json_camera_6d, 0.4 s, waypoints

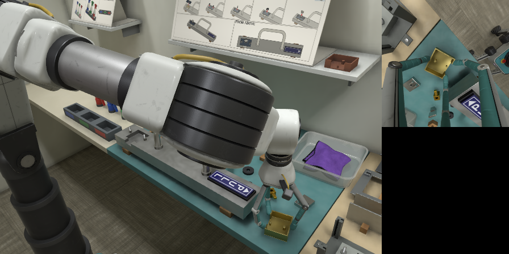R 218 248 803, 7 85 52, -88 -19 43, 60, tips 0 -52 200, 24 15 200, -24 15 200. Base. Camera 672, -8 -85 -52
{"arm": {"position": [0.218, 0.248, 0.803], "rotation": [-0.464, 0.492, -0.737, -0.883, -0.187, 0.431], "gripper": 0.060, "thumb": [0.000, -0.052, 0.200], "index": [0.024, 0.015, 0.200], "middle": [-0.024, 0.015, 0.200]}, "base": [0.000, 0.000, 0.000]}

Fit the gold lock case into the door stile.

{"arm": {"position": [0.217, 0.235, 0.796], "rotation": [-0.464, 0.492, -0.737, -0.883, -0.187, 0.431], "gripper": 0.045, "thumb": [0.000, -0.037, 0.199], "index": [0.017, 0.003, 0.198], "middle": [-0.017, 0.003, 0.198]}, "base": [-0.001, 0.000, 0.000]}
